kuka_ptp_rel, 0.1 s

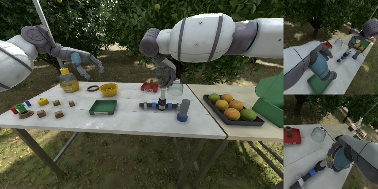R joints 150 32 -104 97 80 -108 125, 797 -149 179, 1 1 -100, 41 -91 -1, 18, tips 20 39 153, 35 77 155, 9 77 153. L joints 114 54 -51 87 117 -78 15, 773 234 259, -37 -57 -74, -84 54 1, 60, tips 21 -18 153, 34 -98 154, 9 -98 154. Torso joints 268. Base. Head -1 30. Camera 272 -3 421, 86 -2 -51, -3 -100 0

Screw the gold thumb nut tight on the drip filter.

R: PTP_REL {A1 1.60, A2 -2.75, A3 -3.79, A4 -4.42, A5 7.41, A6 -0.95, A7 8.67}
R: GRIP(3.5)
R: SET_thumb({thumb_x 1.4, thumb_y 1.1, thumb_z 0.4})
L: GRIP(59.9)
